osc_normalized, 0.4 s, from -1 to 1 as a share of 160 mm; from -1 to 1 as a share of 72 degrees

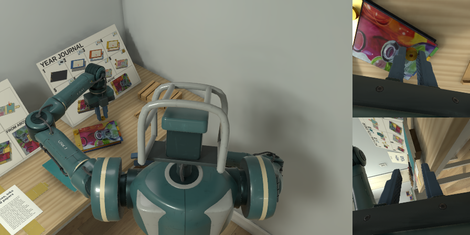R 294 166 64, -1 99 -17, 6 -17 -98, 34. L 514 318 78, -8 0 -100, 60 -80 -5, 19. Base. Camera -556 30 1071, 73 -1 -68, -1 -100 0

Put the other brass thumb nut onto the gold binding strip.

[0.000, 0.000, 0.000, 0.000, 0.000, 0.000, 0.39, -0.378, 0.245, -0.003, 0.014, -0.023, 0.244, 1.00, 0.000, 0.000, 0.000]
